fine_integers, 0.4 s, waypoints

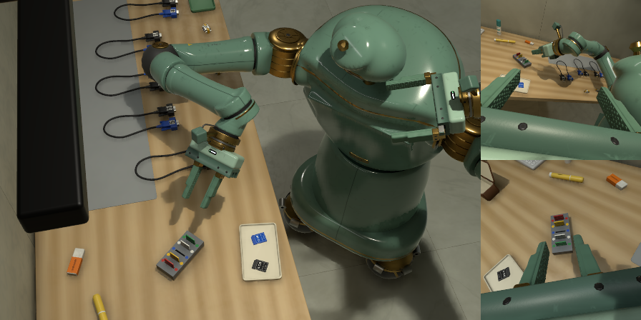R 660 -181 128, 78 1 -63, 1 -100 0, 36. L 390 109 330, 47 -83 -29, -85 -52 12, 110. Camera 1206 293 1241, -49 -33 -81, -55 84 0
66020,-18129,12783,-28307,-198,-13510,3594,38965,10899,32966,18747,-9515,12899,11000

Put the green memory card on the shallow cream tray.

68839,-17658,8474,-28756,889,-13129,3594,38983,10905,32954,18736,-9517,12894,11000
